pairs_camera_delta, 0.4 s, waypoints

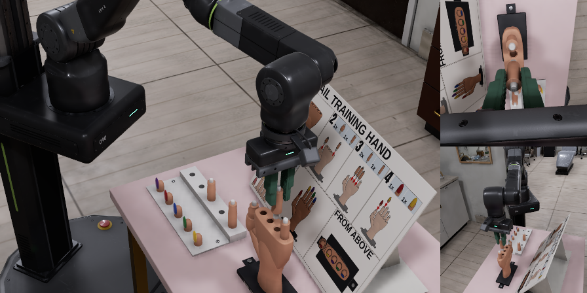R 99 83 1189, -1 80 60, -88 27 -38, 18. Camera 1018, 0 -80 -60

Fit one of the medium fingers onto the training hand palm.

position x=+4 y=+10 z=+0 rotation rx=-0.4 ry=+0.2 rz=-0.2 grip=-17
